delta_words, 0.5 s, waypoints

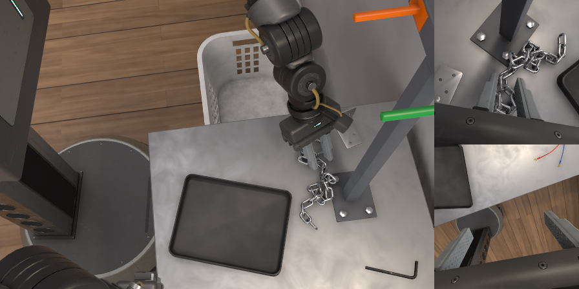R -123 668 9, 0 100 0, -1 0 -100, 110. L 156 924 346, 26 87 -43, -85 0 -52, 26. Camera 1778, -5 92 38, 100 6 0

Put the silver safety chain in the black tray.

R right 0 L right 1 down 4 near 3 tipaway 0 open 10
